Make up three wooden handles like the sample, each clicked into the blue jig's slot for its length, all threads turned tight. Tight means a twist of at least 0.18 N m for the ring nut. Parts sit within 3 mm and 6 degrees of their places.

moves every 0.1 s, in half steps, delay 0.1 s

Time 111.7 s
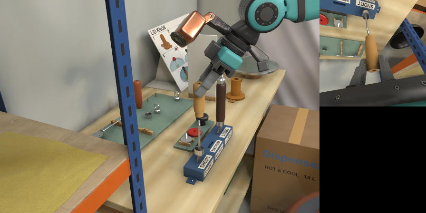C526 R517576425440580502496500400028

R503528499
R501526498
hold
hold
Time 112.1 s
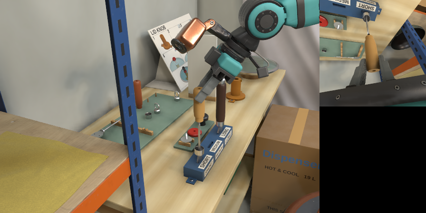C526 R517580425440580503496500400028

R503502499
hold
hold
hold
R501524498
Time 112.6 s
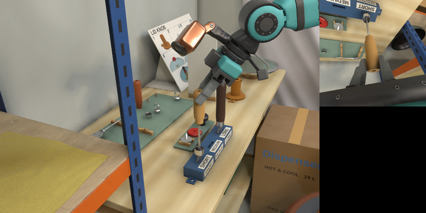C526 R517581424440580503496500400028

R501554498
R501586498
R503600499
R503592499
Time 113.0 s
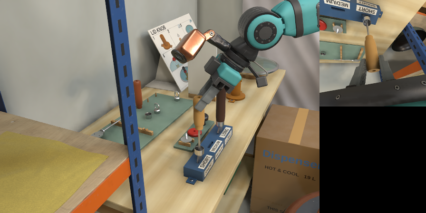C526 R517589424440580503496501400028

R503576499
R503560499
R503548499
R503532499
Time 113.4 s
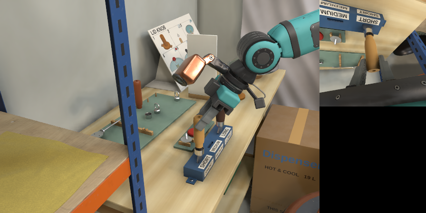C526 R517601424440580503496501400028

hold
hold
hold
R503500499501500498515
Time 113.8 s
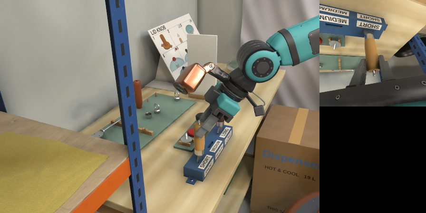C526 R517604424440580503496501400028

hold
hold
hold
R503494499
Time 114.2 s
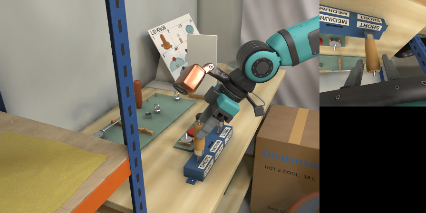C526 R517605424440580503496501400043

R509470499
R515440499500498500500
R515404501502490494500
R504384508502484488483
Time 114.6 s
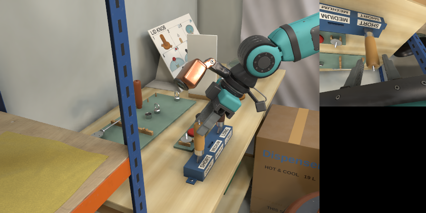C526 R519600424440580503497501400043

R472392529503474484500
R437416551501470484500
R409450571499468485500
R391474582498468487500
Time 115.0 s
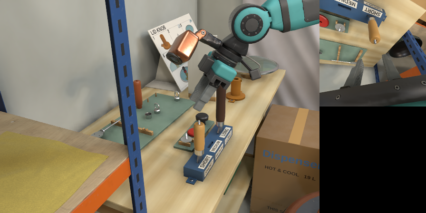C526 R512584430448585495512502401043

R387490589497468489500
R384496590497468491500
R384498590496468492500
R384498590496468494500
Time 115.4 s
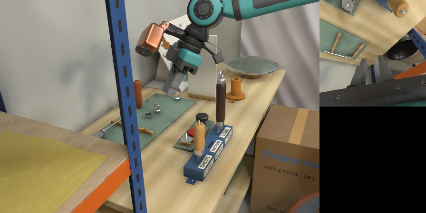C526 R494583444455588485529499404026

R384498590495468496500
R384498590494468500500
R384496590492468504500
R384496590492468506500
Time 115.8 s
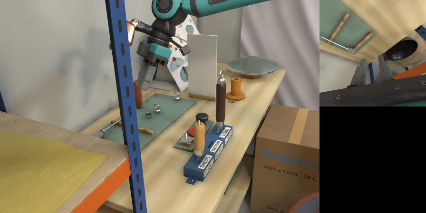C526 R476583457460588475545495411026

R385498589489466509500
R385502589488466511500
R390518586487462513500
R396536580486460517500
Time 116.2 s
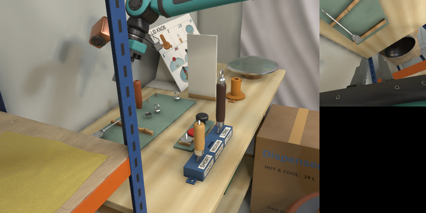C526 R458583471462584463560493421026

R417570561487460521500
R440600541486462525500
R468622521487464527500
R487632506487468525500
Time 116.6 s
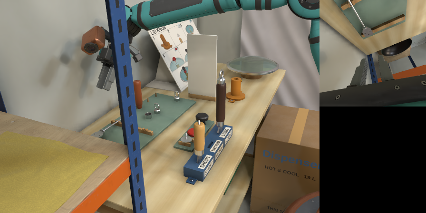C526 R447594479462578450575494434026

R496628501491476520500
R501612498493486515500
R503576499
R504540499
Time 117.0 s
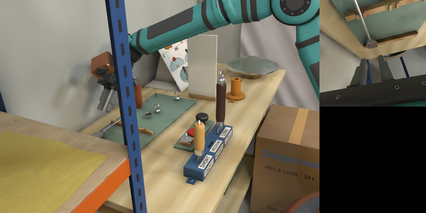C526 R446615479461571441583500444026

hold
hold
hold
hold
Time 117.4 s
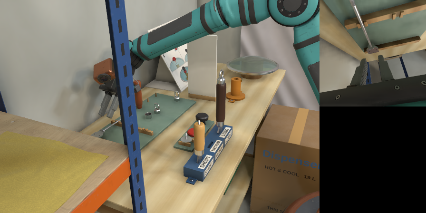C526 R446617479460570441583500444026

R499518496500498500500
R498538493
R495558490
R495562490
R497554491
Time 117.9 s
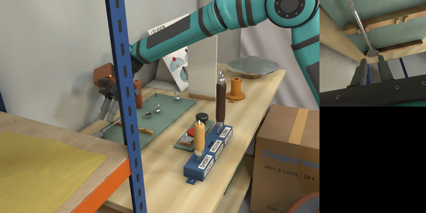C526 R445623478461570441584500445026

R498542493
R501528496
hold
hold
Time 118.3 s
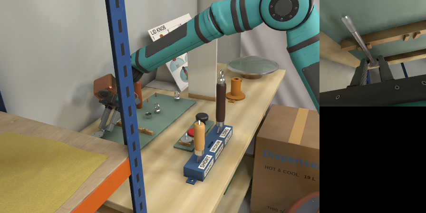C526 R445630477461570441584500445026

R502498501501500498474
hold
hold
hold
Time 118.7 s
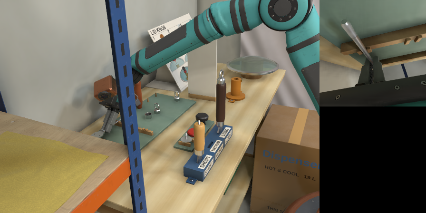C526 R445630477462571441584499445004

R502490501
R502464501504498501500
R502430501508496502500
R504394501517488506500
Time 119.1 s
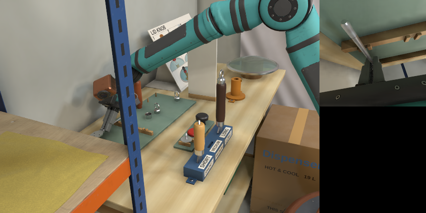C526 R444627477462572441584500446004

R506372502527480507500
R505358504535472509500
R505354504541468511500
R507358504543468510500
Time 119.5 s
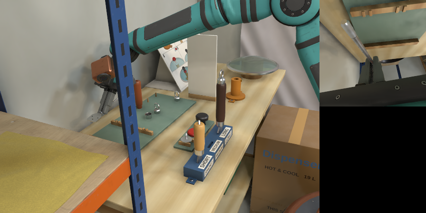C526 R445610477465578448589510455004

R514364502543468510500
R528380497543468510500
R544396489543468510500
R564418477542468512500
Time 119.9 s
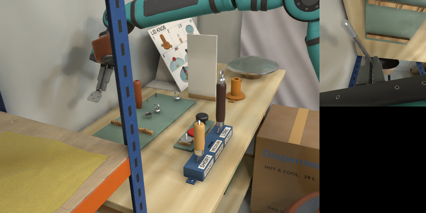C526 R447590478468586461594523475004

R582440468543468510500
R602462460543468510500
R617478452543468510500
R627490447543468510500
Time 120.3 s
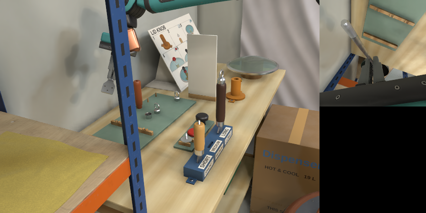C526 R461581472468592478595532500004

R631494446543468510500
R634496445543468510500
R634496445543468510500
R634496445543468510500
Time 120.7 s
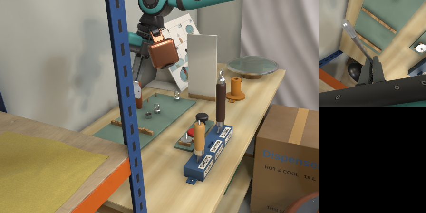C526 R481581464465594494590535524004

R632496442544468508500
R632496442544468508500
R632496444544468508500
R630496444541468509500
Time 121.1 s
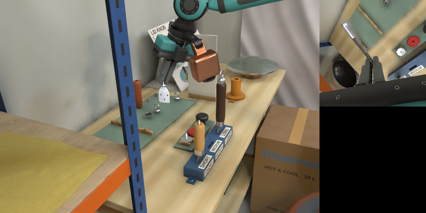C526 R501581455460591509583531547004

R629496445541468509500
R620506447541468509500
R609518451543468510500
R589540460543466510500
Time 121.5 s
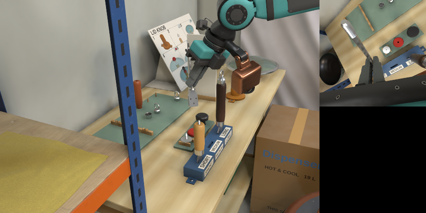C526 R518581448454586520573524564004

R569562470543466510500
R544588483543468510500
R522610490541470509500
R508618494535474507500
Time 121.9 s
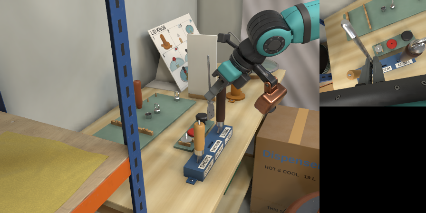C526 R528593444444576532558509581004

R501614496525478506500
R501582496516486503500
hold
hold
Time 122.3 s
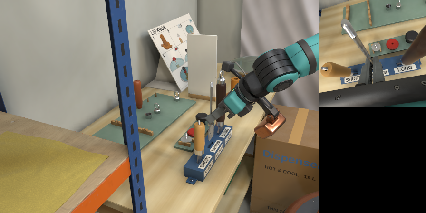C526 R528608444439571535550500587004

hold
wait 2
R500506500
R500516500
R499522502
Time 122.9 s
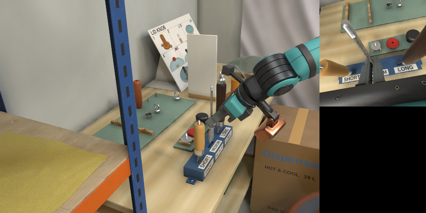C526 R528609444439571535549500587004

R500524500
R500520500
R501518498
hold
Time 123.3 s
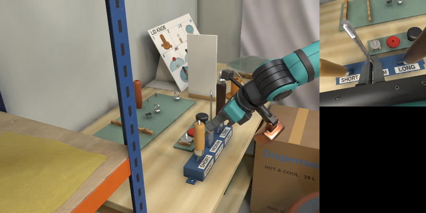C526 R528613444439571535549500587004

hold
hold
hold
R502514501
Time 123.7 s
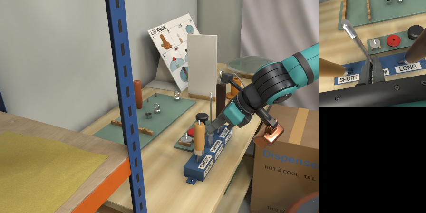C526 R528614444439571535549500587004

R502528501
R503536499
R501534498
R501528498
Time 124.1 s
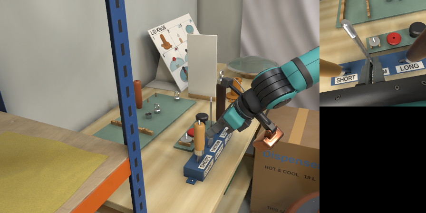C526 R528618444438571535550500587004

R501528498
hold
hold
hold
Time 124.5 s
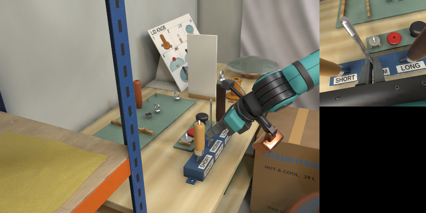C526 R528619444437569536550500587004

hold
R503512499
R502498501
R503494499
hold
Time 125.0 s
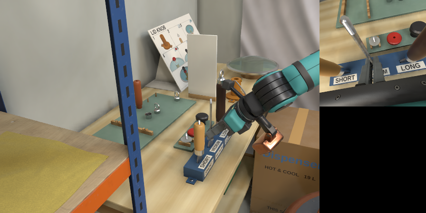C526 R528619444438570535549500587004

hold
hold
hold
R501496498498502499522
R503494497
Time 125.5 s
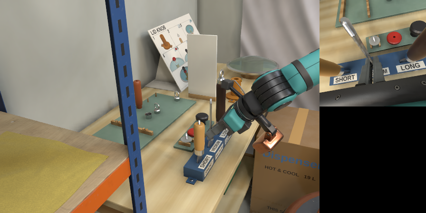C526 R528619444438570535549500587004

R515474492
R528448486499500497500
R531412483497502495500
R526382483494504492500
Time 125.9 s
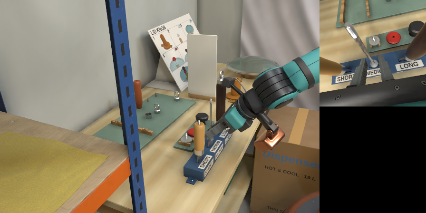C526 R530614443439571535550500587026

R519364487491506489500
R511356493488506486500
R503354503487508483500
R493358516485508482500
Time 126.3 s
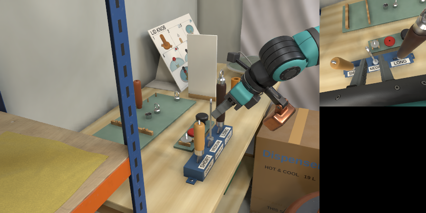C526 R533597441443575534552501585026

R476374543483510480500
R459398569483510480500
R442430595483510480500
R432460610485510482500
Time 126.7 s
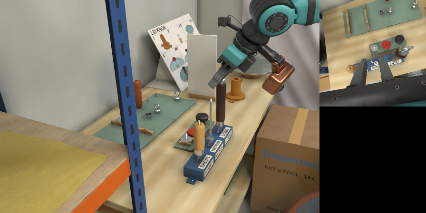C526 R530577446453583530556503583026

R427482621487510483500
R424494624489510484500
R423498626489510484500
R423500626488508486500
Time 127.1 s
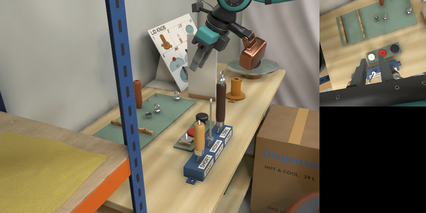C526 R519572463463590524561503579026

R425500625488508486500
R425500625488508486500
R425500625488510486500
R425504625489510484500
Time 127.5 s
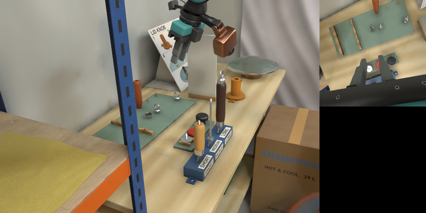C526 R506573485473594519565504576026

R426514623487510483500
R430530618487510483500
R442562601485510480500
R455592580485510480500
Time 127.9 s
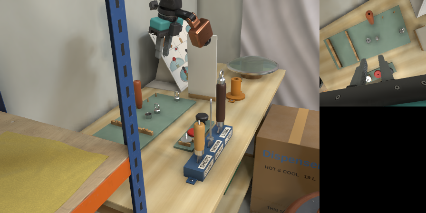C526 R494575503483598513569503573026

R472618552485510480500
R486634529485510482500
R497642510487510483500
R504644501488508486500
